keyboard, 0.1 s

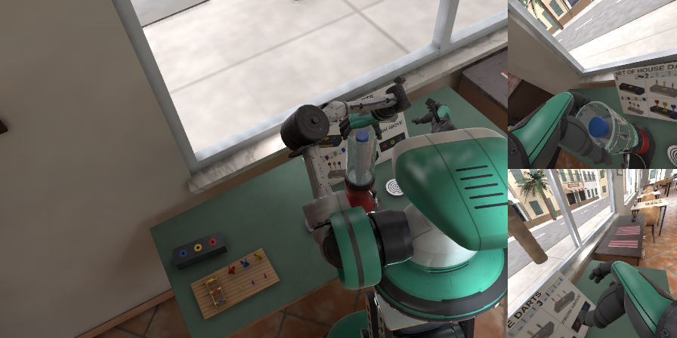R 408 1197 1082, -44 64 63, 82 0 57, 63, tips 15 8 124, 24 85 126, 7 86 125, -10 40 66, -22 39 59. L 177 1114 954, 2 100 -1, 91 -2 -42, 92, tips 17 10 124, 22 -97 125, 4 -96 125, -13 -91 121, -28 -89 109. Base. Camera 2325, -12 79 60, 99 15 0

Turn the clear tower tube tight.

L> a1 e12 x15
